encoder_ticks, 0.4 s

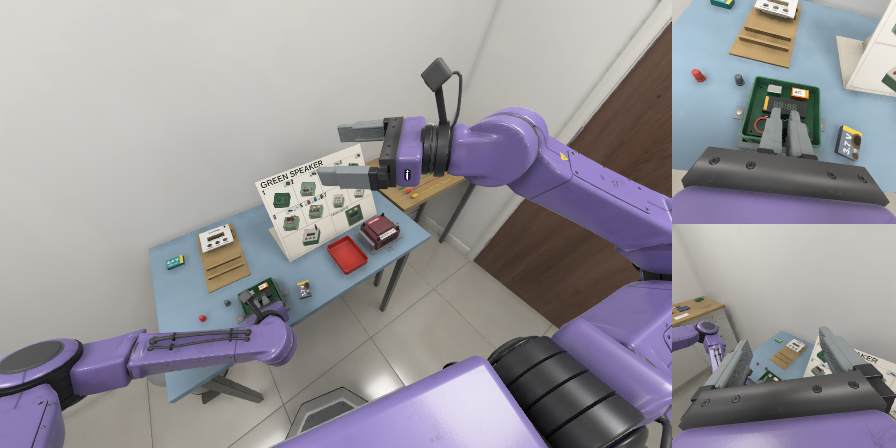R joints 163 87 51 138 106 37 -14, 419 -131 512, 59 78 -21, 81 -57 14, 94. L joints 70 31 70 123 -29 121 74, 440 90 66, 74 19 -64, 24 -97 0, 12. Torso joints 831. Base. Head -19 48. Camera 125 -26 696, 63 -22 -74, -33 -95 0
3906,3033,2632,3620,3252,2465,1891,94,2845,2399,2845,3449,1720,3430,2895,12,831,0,0,2048,1831,2593

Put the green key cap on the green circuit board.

3905,3031,2631,3618,3254,2463,1890,94,2841,2398,2844,3445,1721,3423,2898,1,831,0,0,2048,1831,2593
